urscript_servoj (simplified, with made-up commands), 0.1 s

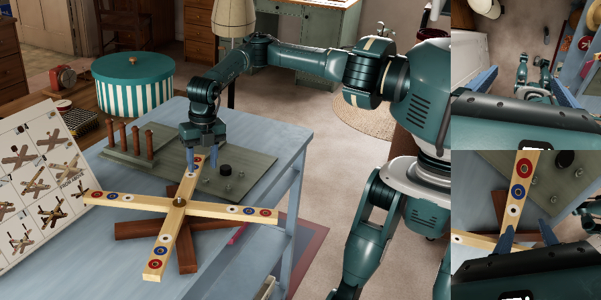R joints 106 94 -110 103 -92 86 -49, 350 -509 970, 1 0 -100, -85 53 -1, 50. L joints 151 41 -110 110 140 -97 64, 316 157 1264, 0 0 -100, 0 -100 0, 110. Torso joints 429. Base. Camera 1158 112 1604, -72 -49 -50, -57 82 2
right: servoj([1.8542, 1.6442, -1.9190, 1.8058, -1.6072, 1.4981, -0.8467])
right: rq_move(138)
left: servoj([2.6437, 0.7095, -1.9186, 1.9133, 2.4356, -1.7009, 1.1157])
left: rq_move(0)
set_torso([0.429])
set_base([0.000, 0.000, 0.0000])

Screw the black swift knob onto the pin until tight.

right: servoj([1.9377, 1.8207, -1.9577, 1.9215, -1.6594, 1.5663, -0.9384])
left: servoj([2.6444, 0.7091, -1.9182, 1.9115, 2.4357, -1.7024, 1.1150])
